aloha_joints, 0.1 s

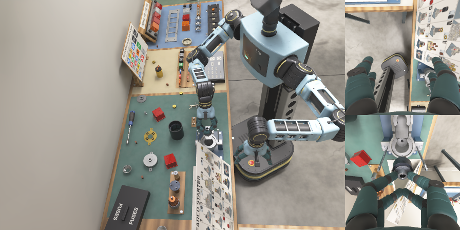R joints 65 -1 -64 84 -125 87 103, 473 148 998, 20 36 -91, -87 49 1, 15, tips 19 -15 130, 19 16 131, -19 5 127, -19 -5 127. L joints 121 85 -108 110 -82 102 -6, 402 407 1076, 0 -1 -100, 86 -52 0, 112, tips 19 66 131, 19 -66 131, -19 -66 131, -19 66 131. Torso joints 724. Base. Camera 774 800 2124, -14 -59 -80, -89 43 -16
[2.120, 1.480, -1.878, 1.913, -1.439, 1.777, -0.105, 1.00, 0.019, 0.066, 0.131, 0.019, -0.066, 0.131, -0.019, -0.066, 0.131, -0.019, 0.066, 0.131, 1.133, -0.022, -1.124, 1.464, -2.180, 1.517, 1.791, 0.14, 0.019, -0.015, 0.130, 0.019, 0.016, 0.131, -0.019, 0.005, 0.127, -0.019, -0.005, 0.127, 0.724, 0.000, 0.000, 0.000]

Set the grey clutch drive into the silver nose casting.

[2.120, 1.481, -1.878, 1.914, -1.439, 1.777, -0.105, 1.00, 0.019, 0.066, 0.131, 0.019, -0.066, 0.131, -0.019, -0.066, 0.131, -0.019, 0.066, 0.131, 1.031, 0.014, -1.193, 1.448, -2.240, 1.393, 1.768, 0.00, 0.019, 0.005, 0.120, 0.019, -0.017, 0.112, -0.019, -0.014, 0.114, -0.019, 0.014, 0.114, 0.724, 0.000, 0.000, 0.000]
